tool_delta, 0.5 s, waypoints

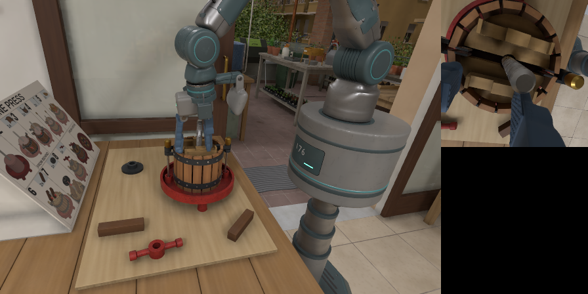R -19 289 595, 11 98 14, 97 -14 22, 61. Base. Camera 466, 3 44 90, 100 -7 0

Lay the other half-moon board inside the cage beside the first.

R501503487499500500500 B500500500
